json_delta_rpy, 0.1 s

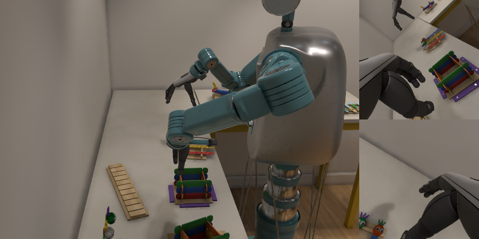R 456 -122 952, 0 0 -100, 100 0 0, 96, tips 15 -12 123, 21 106 124, 4 106 125. L 318 367 943, 4 -9 -100, -40 91 -10, 40, tips 14 -19 124, 24 -75 126, 7 -74 126. Base. Camera 56 1287 1508, 25 -88 -40, -96 -28 2

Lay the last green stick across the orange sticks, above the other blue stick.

{"done": true}
